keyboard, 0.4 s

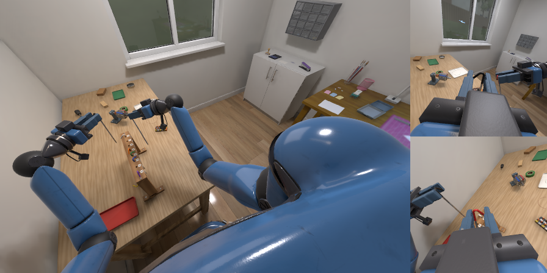R -335 425 492, -93 36 9, 21 30 93, 26. L -448 370 412, 20 8 98, 98 -1 -20, 26. Base. Head -33 50. Camera 1537, 0 77 64, 100 0 0

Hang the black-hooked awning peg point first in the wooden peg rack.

R> x26 L> d28 f7 w15 i4 e2 x25
